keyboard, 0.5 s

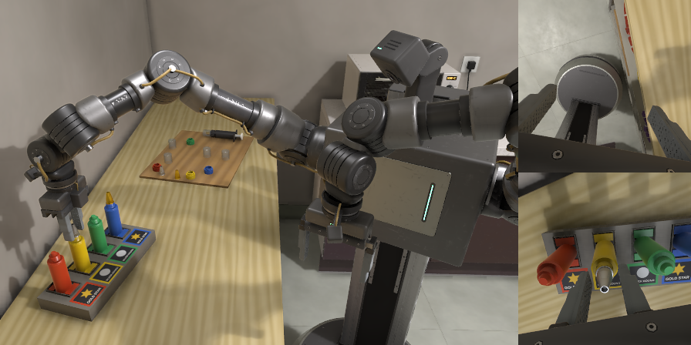R -425 590 759, -1 100 0, 14 0 99, 33. L 147 529 586, 0 100 0, -87 0 50, 110. Base. Camera 742, 1 49 87, 100 -1 0

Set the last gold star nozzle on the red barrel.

R> r33 w1 x1
